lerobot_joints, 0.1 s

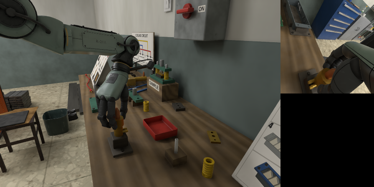R joints -39 36 44 -13 -115 159, 500 262 111, 1 0 -100, -52 -86 0, 44, tips 19 24 149, 30 87 150, 8 88 150, -13 49 80. Torso joints 827. Camera 562 -252 396, 4 93 -35, 100 -5 -3
{"j1.pos": -39.0, "j2.pos": 36.2, "j3.pos": 43.8, "j4.pos": -13.2, "j5.pos": -114.6, "j6.pos": 158.6, "grip.pos": 38, "thumb_x.pos": 19.2, "thumb_y.pos": 24.4, "thumb_z.pos": 148.5, "index_x.pos": 30.5, "index_y.pos": 87.5, "index_z.pos": 150.3, "middle_x.pos": 7.9, "middle_y.pos": 88.0, "middle_z.pos": 149.9, "ring_x.pos": -13.3, "ring_y.pos": 48.6, "ring_z.pos": 79.7, "t1.pos": 827.1}

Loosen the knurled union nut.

{"j1.pos": -38.9, "j2.pos": 36.1, "j3.pos": 43.9, "j4.pos": -13.1, "j5.pos": -114.6, "j6.pos": 157.8, "grip.pos": 37, "thumb_x.pos": 19.2, "thumb_y.pos": 25.4, "thumb_z.pos": 148.5, "index_x.pos": 30.5, "index_y.pos": 84.5, "index_z.pos": 150.3, "middle_x.pos": 7.9, "middle_y.pos": 87.0, "middle_z.pos": 149.8, "ring_x.pos": -13.3, "ring_y.pos": 48.5, "ring_z.pos": 79.8, "t1.pos": 827.0}
